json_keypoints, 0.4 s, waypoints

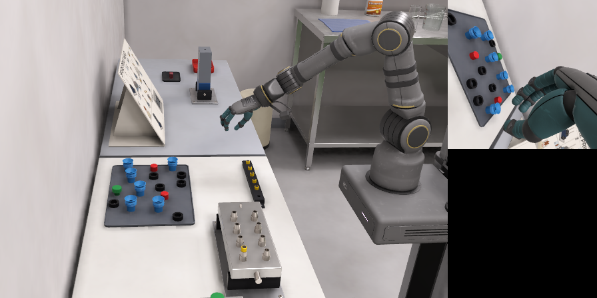R 489 -197 186, 27 -33 -90, 95 24 20, 20, tips 12 23 104, 20 56 105, 6 56 105. Base. Camera 720 1181 812, -14 -88 -45, -99 13 5
{"arm": {"points": [456.0, -157.1, 294.6, 469.5, -201.8, 182.3, 507.5, -192.4, 190.2], "thumb": [12.5, 23.3, 104.4], "index": [19.7, 55.9, 105.0], "middle": [5.5, 55.8, 105.0]}, "base": [0.0, 0.0, 0.000]}

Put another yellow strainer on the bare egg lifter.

{"arm": {"points": [438.4, -159.9, 260.3, 429.0, -175.0, 139.9, 464.5, -155.3, 141.5], "thumb": [12.6, 23.1, 104.4], "middle": [5.5, 55.6, 104.9]}, "base": [0.0, 0.1, 0.000]}
